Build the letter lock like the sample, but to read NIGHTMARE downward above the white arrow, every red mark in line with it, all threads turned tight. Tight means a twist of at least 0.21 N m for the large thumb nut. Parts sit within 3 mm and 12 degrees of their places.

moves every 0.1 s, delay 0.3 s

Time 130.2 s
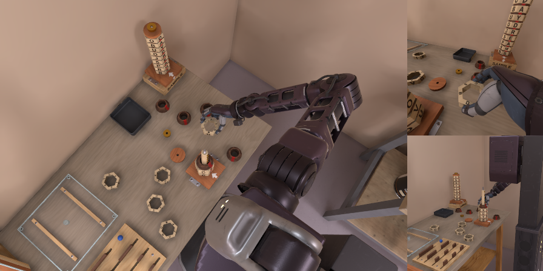C571 R508741345462582458426500567053t513508605i520574605m505573605r492534550l482533545e589659343

R455460485499509500500t501516498r500501499l500501499
R454461484499509500500
R454461485500509500500
R454461485500509500500
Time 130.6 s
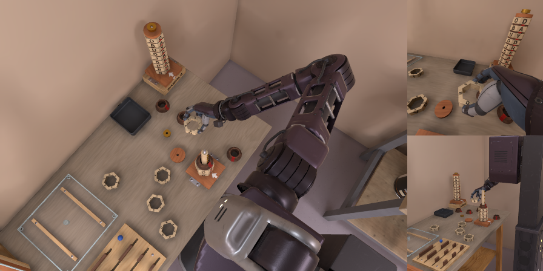C571 R492727341456582463434500575053t513508605i520574605m505573605r492534549l482534544e582658347

R455462485500509500500r500501499
R454461485500509500500e449522507
R454462485500510500500e441516507
R456463487500509500500e438510505
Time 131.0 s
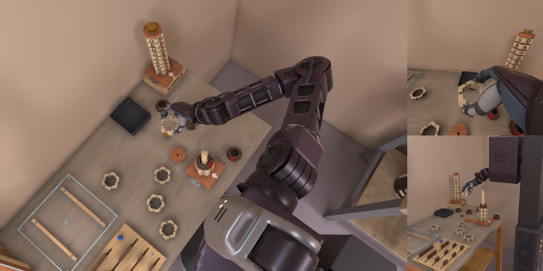C571 R474711335452582468444500583053t513508604i520574605m505573605r492534548l482535543e570667350

R460466487500508500500e440496506
R466471488500507500500e446472511
R473477490501506500500e455453514
R483484495501504500500e470456510
